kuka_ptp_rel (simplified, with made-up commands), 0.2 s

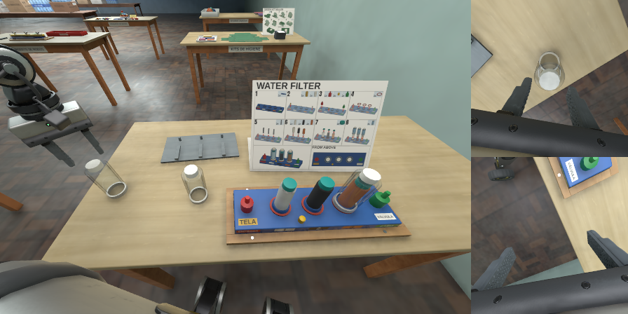R joints 139 90 -120 112 -83 107 -72, 329 -431 228, 1 0 -100, 100 9 1, 110. L joints 92 99 -85 113 -88 97 -107, 304 468 168, 0 0 -100, -85 52 0, 53. Torso joints 349. Base. Head 15 46. Camera 118 21 463, 67 18 -72, 26 -97 0

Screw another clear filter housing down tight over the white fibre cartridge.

L: PTP_REL {A1 -0.85, A2 0.24, A3 -0.83, A4 0.01, A5 -0.54, A6 -1.59, A7 -0.28}
